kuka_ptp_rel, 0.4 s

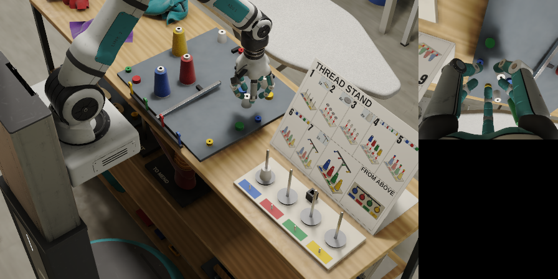R joints 6 34 104 0 42 -60, 585 -52 964, 0 0 -100, 58 81 -1, 43, tips 0 -30 147, 28 -9 147, 17 24 147, -17 24 147, -29 -9 147. Torso joints 751. Base. Camera -341 -1071 2259, 41 54 -74, 80 -60 0

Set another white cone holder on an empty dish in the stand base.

PTP_REL {A1 -4.90, A2 6.42, A3 -5.22, A4 0.05, A5 -1.19, A6 3.64}
GRIP(43.6)
